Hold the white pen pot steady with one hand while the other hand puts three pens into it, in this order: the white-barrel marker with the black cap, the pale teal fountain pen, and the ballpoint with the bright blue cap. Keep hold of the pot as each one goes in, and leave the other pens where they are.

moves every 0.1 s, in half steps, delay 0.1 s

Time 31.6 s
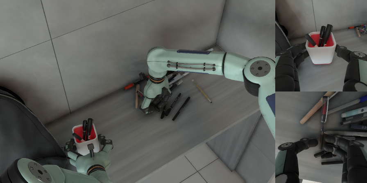C549 R520773465499600498571502571015t500480659i515518660m485518660e597683425 L456757411470541586594500533077t500551676i515451678m485451678e448651319

Rt500505500i500495500m500495500
Rt500504500i500495500m500495500
Rt500504500i500495500m500495500
Rt500498499i500500499m500494499
Rt500501498i500498498m500499498
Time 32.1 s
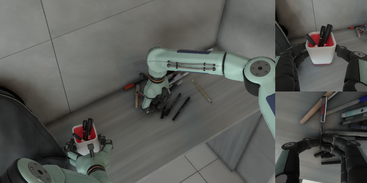C549 R520773465499600498571502571003t500486660i515513661m485511661e597683425 L456757411470541586594500533077t500551676i515451678m485451678e448651319

Rt500503497i500497498m500499498
hold
hold
hold
R496500495500508500500t500503499
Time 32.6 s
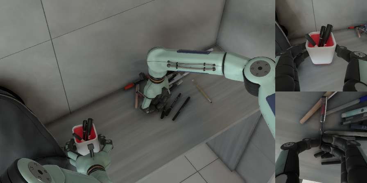C549 R520773465499600498571502571003t500486658i515512660m485511660e597683425 L456757411470541586594500533077t500551676i515451678m485451678e448651319

R489500491500516500500m500498499
R486500489500518500500
R487500490500518500500t500504498i500496498m500496499
R489502488500518500500
R489502488500518500500
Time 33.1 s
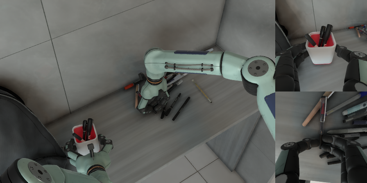C549 R518773463499600498580502560003t500486658i515512660m485511660e595682424 L456757411470541586594500533077t500551676i515451678m485451678e448651319

R486502489500516500500
R486502489500516500500
hold
hold
hold
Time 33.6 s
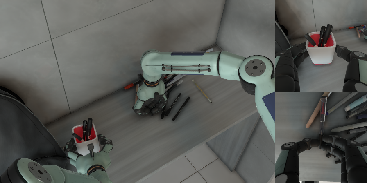C549 R515773460498600498587502550003t500486658i515512660m485511660e593680424 L457757411470541586594500533077t500551676i515451678m485451678e448651319

R500504500t500502499i500498499m500498499
R500506500t500501500i500499500m500499500
R500508500t500499500i500501500m500501500
R500508500
R500508500t500498500i500501500m500502500
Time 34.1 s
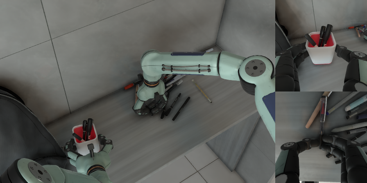C549 R515774460498600498587502550004t500485658i515513660m485511660e593680424 L457757411470541586594500533077t500551676i515451678m485451678e448651319

Rt500498500i500502500m500502500
Rt500495500i500505500m500505500
Rt500495500i500505500m500505500
Ri500505500
Rt500503501i500500501m500499501
